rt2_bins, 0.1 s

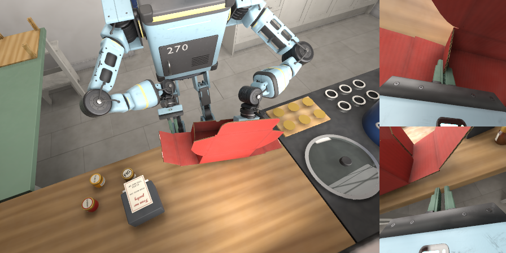R 370 -150 865, 82 -4 -57, -4 -100 1, 10. L 509 134 864, 57 -19 -80, -4 -98 21, 2. Base. Camera 866 -160 1629, -55 9 -83, 25 97 -6

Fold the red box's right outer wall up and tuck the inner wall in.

0 137 128 128 128 128 128 232 128 128 128 128 128 128 255 128 128 128
